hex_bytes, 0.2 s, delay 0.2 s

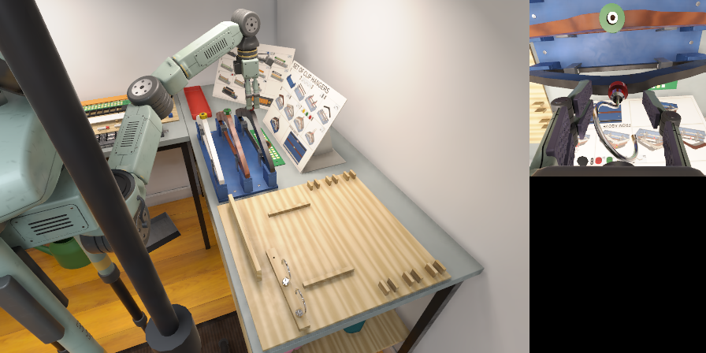R -62 447 974, 0 100 0, -27 0 96, 62. Base. Camera 681, -2 63 77, 100 3 0

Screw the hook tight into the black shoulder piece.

8008008007FD802319B35800800800
